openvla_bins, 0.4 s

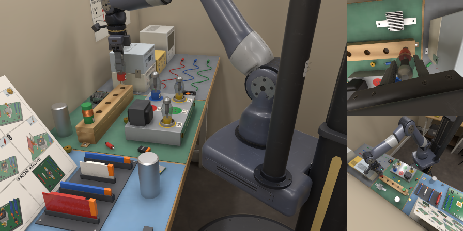R -204 -194 1120, 1 88 48, 1 -48 88, 42. Base. Camera 517, -2 -88 -48

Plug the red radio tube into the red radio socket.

157 138 86 129 139 134 76 128 128 128
